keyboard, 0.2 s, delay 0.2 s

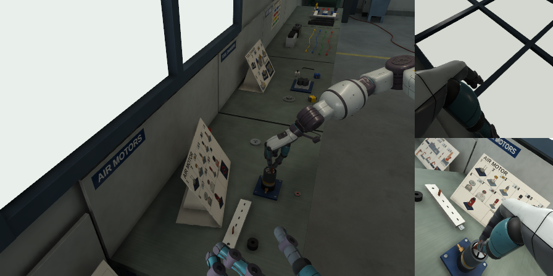R 266 846 994, -10 99 -3, -99 -10 -7, 0, tips 21 48 153, 25 67 155, 9 55 79. L 65 403 280, -51 -17 84, 75 39 53, 119, tips 21 14 152, 30 -130 154, 6 -130 154. Base. Camera 1003, -1 58 82, 100 2 0

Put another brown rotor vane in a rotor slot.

R> f5 i1
